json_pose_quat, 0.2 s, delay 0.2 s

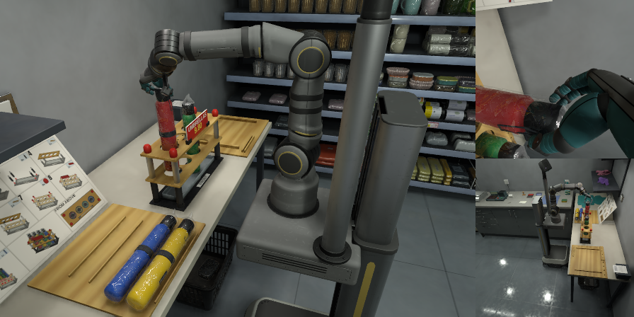R 465 -28 1229, 1 -64 -77, 100 -1 3, 49, tips 13 8 105, 17 69 105, 3 69 105. Base. Camera -23 746 1524, 27 -82 -51, -95 -31 -2
{"arm": {"position": [0.465, -0.028, 1.229], "rotation": [0.248, 0.673, 0.657, -0.234], "gripper": 0.049, "thumb": [0.013, 0.008, 0.105], "index": [0.017, 0.069, 0.105], "middle": [0.003, 0.069, 0.105]}, "base": [0.000, 0.000, 0.000]}

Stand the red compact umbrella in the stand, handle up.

{"arm": {"position": [0.464, -0.027, 1.208], "rotation": [0.247, 0.673, 0.657, -0.233], "gripper": 0.034, "thumb": [0.013, 0.026, 0.102], "index": [0.016, 0.060, 0.104], "middle": [0.005, 0.062, 0.103]}}
